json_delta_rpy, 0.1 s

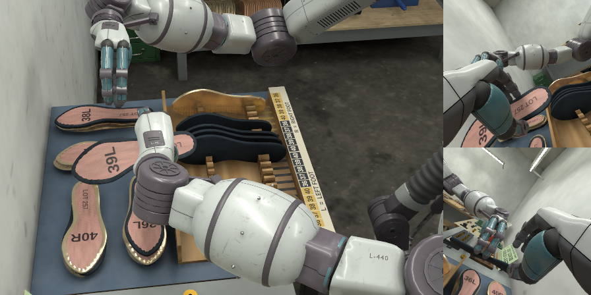R 786 27 240, 4 69 -72, 0 72 69, 36, tips 21 30 153, 30 86 154, 5 86 154. L 715 111 172, 4 -61 -79, -11 78 -61, 51, tips 22 -21 153, 30 -92 154, 5 -93 154. Base. Camera 712 1062 993, -10 -75 -66, -99 12 1

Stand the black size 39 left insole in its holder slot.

{"right": {"position": {"x": 0.0, "y": 2.2, "z": 0.1}}, "left": {"position": {"x": -6.5, "y": 0.3, "z": 1.0}, "rotation": {"roll": -2.7, "pitch": -1.4, "yaw": -2.1}, "grip": 0.30}}
